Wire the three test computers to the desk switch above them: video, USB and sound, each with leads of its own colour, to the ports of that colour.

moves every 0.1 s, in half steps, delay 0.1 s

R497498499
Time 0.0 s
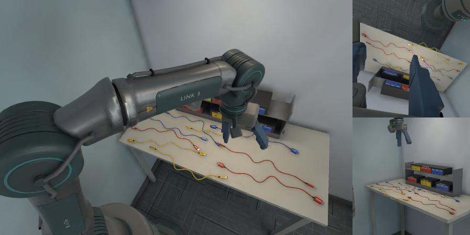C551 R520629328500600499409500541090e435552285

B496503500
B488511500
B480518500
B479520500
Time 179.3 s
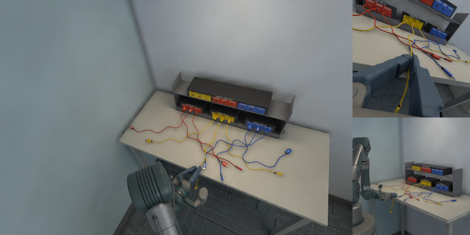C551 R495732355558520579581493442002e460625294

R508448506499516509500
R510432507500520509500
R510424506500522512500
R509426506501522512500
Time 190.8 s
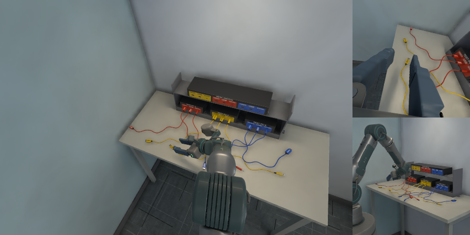C551 R474705378432549554562500579040e501606277

R483562524513516513510
R482566526512518514500
R486556521511518512500
R491538514508512509500
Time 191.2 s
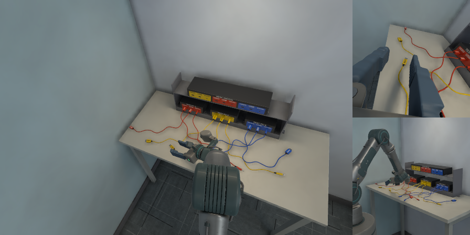C551 R471717383434540564569500572051e501613287

R494524506506508506500
R499510501
hold
R501496498
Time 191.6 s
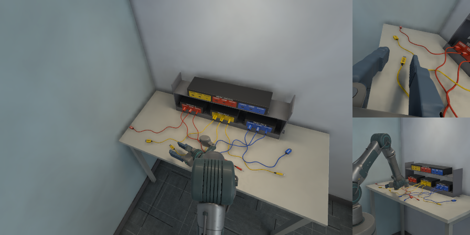C551 R469723385437534570574500567051e501619292

hold
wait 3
R492502503502500501494
R482508511502502501480
R470516519
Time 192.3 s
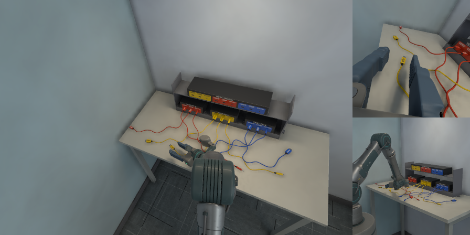C551 R469723386437533570574500567051e501619293

R463520524501502498481
R468522522
R473522516501502498500
R485518508
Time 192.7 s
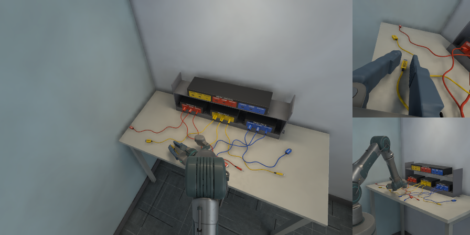C551 R462728391438533571575499566025e496623297

R492516500
R499514499
R499510499
R500506497
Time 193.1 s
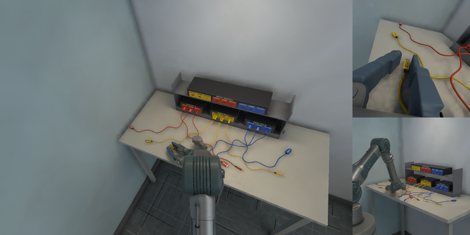C551 R460732392438533571575499566025e495627300

hold
hold
R500500497499500499476
hold
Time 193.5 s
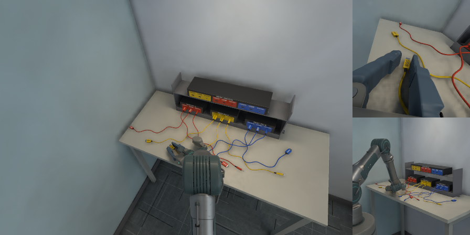C551 R460733392438533571575499566025e495627300

hold
hold
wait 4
R501486496
R505468494499502499500
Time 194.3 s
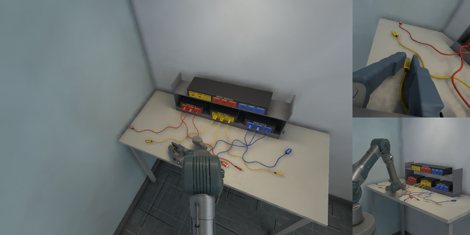C551 R460733392438534571575499566014e495627300

R517442502493506496500
R529428513486510495500
R538434527478514492500
R542450534473520489500
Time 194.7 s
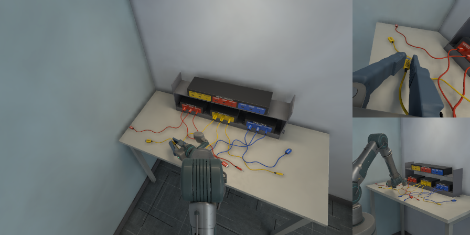C551 R464722394443540572579501562014e494619294

R544462539473526487500
R543462537476530486500
R544462536482534486500
R543462535486536487500
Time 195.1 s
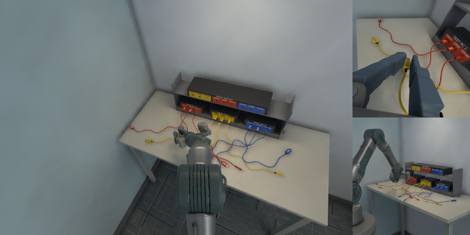C551 R473714402461558572589504545014e492612286

R541464536490536487500
R542464536494538487500
R542462534499538489500
R541462533504540493500
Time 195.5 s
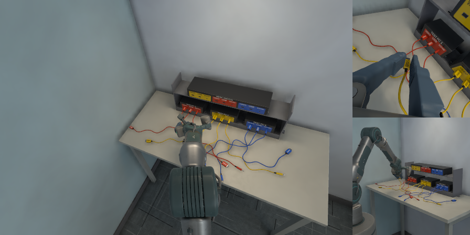C551 R482707410486565575598498520014e489609283

R540466533506538493500
R538466532509538493500
R537464532513538493500
R537462531518536495500
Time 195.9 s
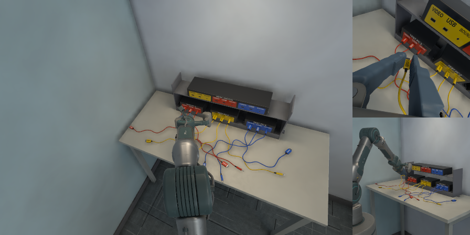C551 R490699417510561579599493493014e485610284

R536464531522534496500
R536464530524532496500
R533464526524530497500
R531468523524528498500
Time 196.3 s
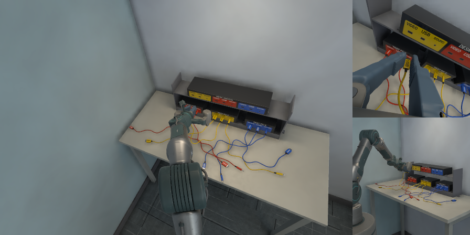C551 R497692424531548582595493468014e482612287

R523474519520522497500
R517480513516514499500
R514482510515510499500
R514484507513510499500
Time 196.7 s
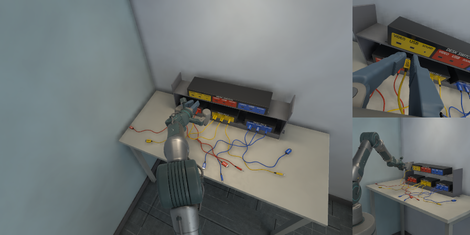C551 R502688428543537583589498455014e480616291

R508490503
hold
hold
hold
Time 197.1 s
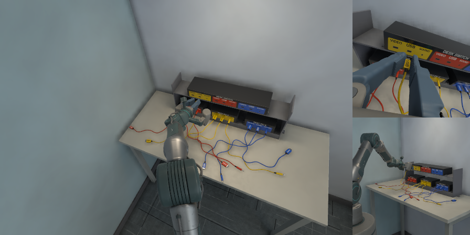C551 R503687429546533582587499451014e480618292

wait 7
R506496506502500499500
R510494515
R512494523
R513492525
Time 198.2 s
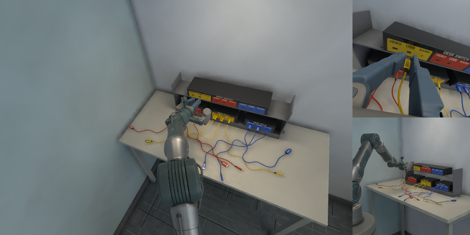C551 R504686431546532582587499451014e480619293

R511494521502500499500
R510496515
R507496510
R506496508
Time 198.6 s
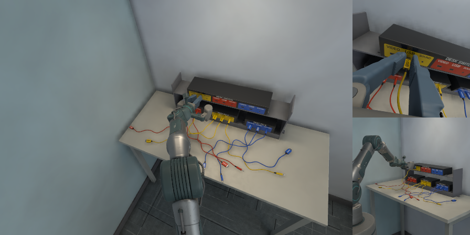C551 R506686435547532583587499451014e481622296

R505496504
hold
hold
R508496507
R514496513503500501500
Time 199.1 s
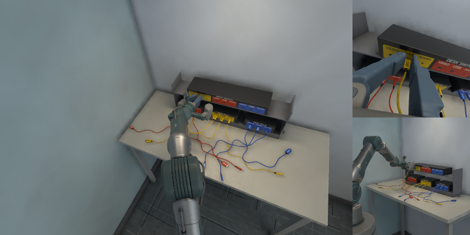C551 R507686436547532582587499451014e481623297

R518494518504500500500
R520494517
R521494518504502498500
R517494516
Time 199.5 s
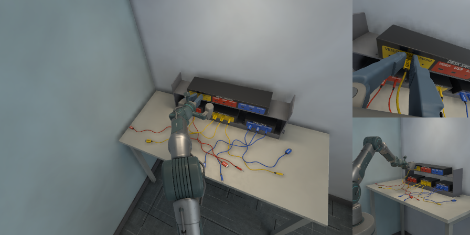C551 R508686437546532583588499452014e482624298

R511494508502502499500
R504496500
R500496496
R499496494500502500500
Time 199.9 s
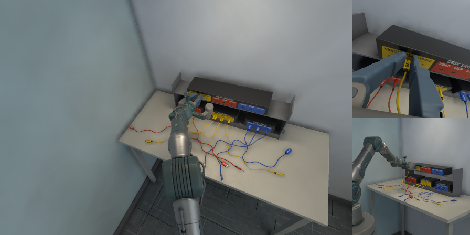C551 R508686437546531583587499452014e482624298

hold
hold
R503496496500500500510
R503496496500500500506
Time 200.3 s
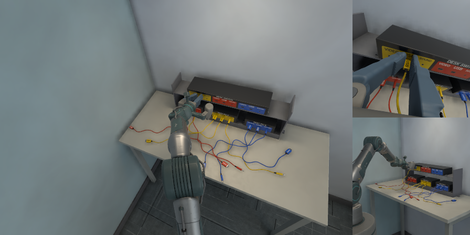C551 R508686437547531583587499451014e482623298

hold
R501494497
R499484489500498500500
R494470480498496501500
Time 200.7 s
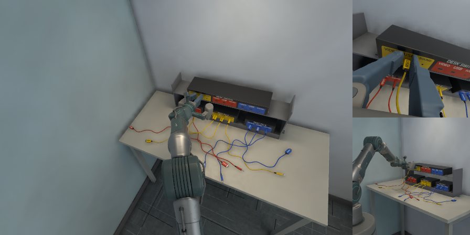C551 R508686437547531583587499451020e482623298

R477454465496488500500
R456450455491480500503
R437464450487472500500
R426488454483468500505
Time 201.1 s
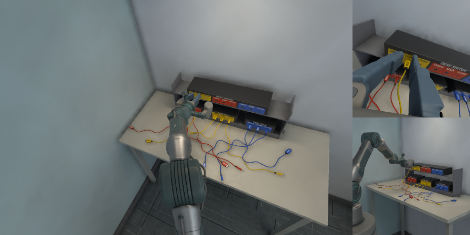C551 R503678432540534585591497458020e482615290

R418506458481464499500
R417508458482464500508
R418506456484462500500
R417504454486462499504
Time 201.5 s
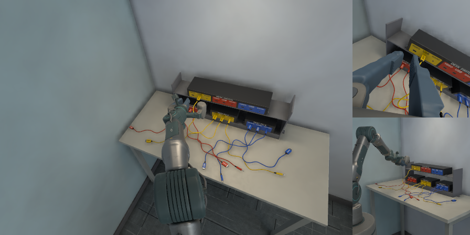C551 R486678423519545587598493482026e481607281

R417506454488462500500
R416506454488460501500
R418508455490460500500
R418510455492460500505
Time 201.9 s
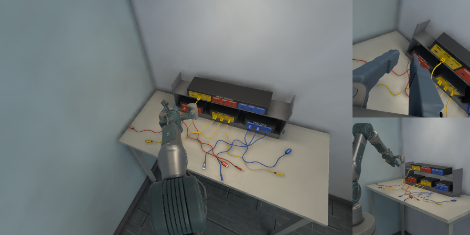C551 R469679414496553585599492510030e480602274

R419512455493460502500
R422512456494460504500
R426516459494460504500
R429522459494460504504
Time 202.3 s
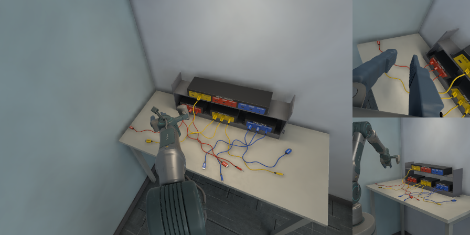C551 R454681407476557579594493534035e480601271

R433526461495460504500
R438532464497460505503
R444540468497460508500
R451552471495460509503
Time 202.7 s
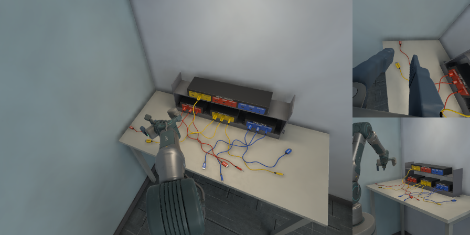C551 R437688398451559565578497562042e479602274

R464570477495462511500
R478588483496462513503
R490598495496464517500
R501600507498466520503
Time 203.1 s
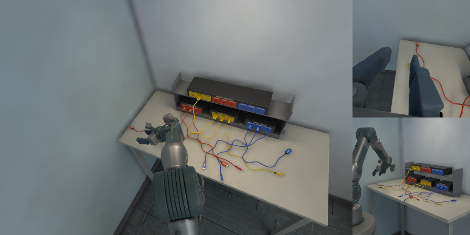C551 R429702394432557546558504581047e480611285

R513584523507470522500
R521562537514474522500
R524534544518480519500
R523514545518486514500
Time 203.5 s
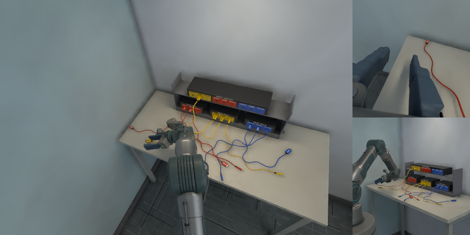C551 R431721398416545531538508592050e485631304

R519500531515492507500
R513498518511498504500
R505496507505500502500
hold
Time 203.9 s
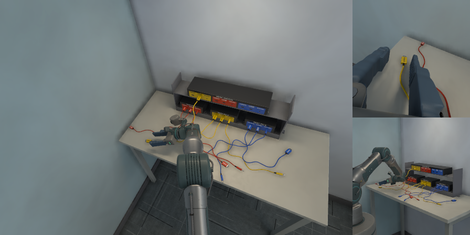C551 R434723405411536528530501595050e489643310

hold
hold
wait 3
R492502501500500500497
R482508502502498499486
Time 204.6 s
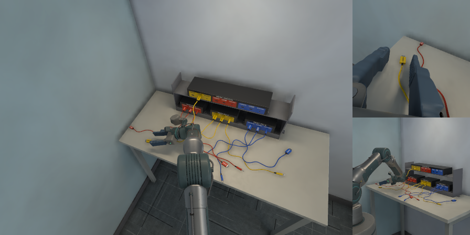C551 R434723406411535528530500595050e489643310

R467516503502496499500
R457518503502496499481
R459522502
R469522501500498500500
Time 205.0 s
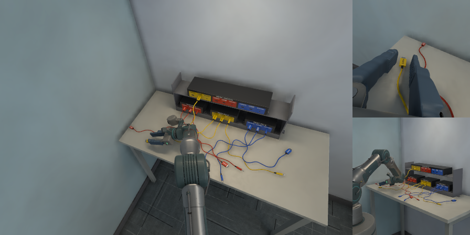C551 R428727407410536527528499596031e486647312

R481520499
R491520496
R496514495
R500508492
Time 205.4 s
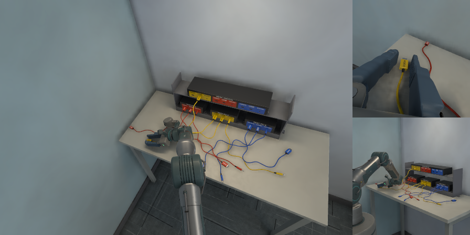C551 R423732407410536526527499596031e483651314

R500502494
hold
hold
R501502496499500498469
hold
